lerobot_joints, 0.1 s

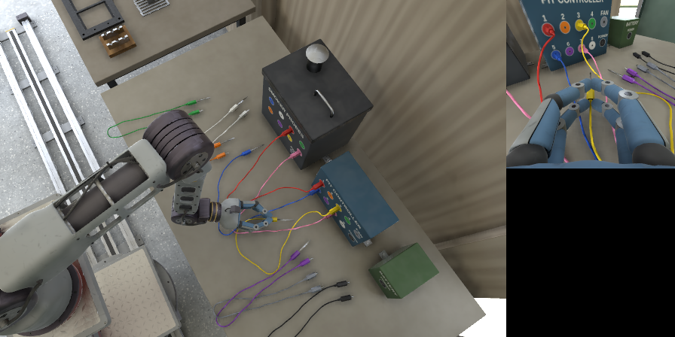R joints -12 82 115 40 -82 101, 677 -48 58, 81 -48 -35, -51 -86 0, 0, tips 18 -4 147, 18 7 148, -18 8 148, -18 -9 148. Torso joints 615. Base. Camera 538 -224 1175, 15 29 -95, 88 -47 0
{"j1.pos": -11.6, "j2.pos": 81.6, "j3.pos": 114.7, "j4.pos": 39.6, "j5.pos": -82.1, "j6.pos": 100.9, "grip.pos": 0, "thumb_x.pos": 18.1, "thumb_y.pos": -4.1, "thumb_z.pos": 147.2, "index_x.pos": 18.4, "index_y.pos": 6.5, "index_z.pos": 147.7, "middle_x.pos": -18.4, "middle_y.pos": 8.1, "middle_z.pos": 147.8, "ring_x.pos": -18.4, "ring_y.pos": -9.1, "ring_z.pos": 148.1, "t1.pos": 614.6, "forward.pos": 0.0, "left.pos": 0.0, "turn_left.pos": 0.0}

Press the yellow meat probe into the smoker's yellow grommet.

{"j1.pos": -11.6, "j2.pos": 79.3, "j3.pos": 116.8, "j4.pos": 39.7, "j5.pos": -81.9, "j6.pos": 100.8, "grip.pos": 0, "thumb_x.pos": 18.1, "thumb_y.pos": 6.4, "thumb_z.pos": 142.0, "index_x.pos": 18.4, "index_y.pos": -10.5, "index_z.pos": 139.6, "middle_x.pos": -18.4, "middle_y.pos": -9.8, "middle_z.pos": 139.6, "ring_x.pos": -18.4, "ring_y.pos": 8.8, "ring_z.pos": 140.0, "t1.pos": 614.7, "forward.pos": 0.0, "left.pos": 0.1, "turn_left.pos": 0.0}
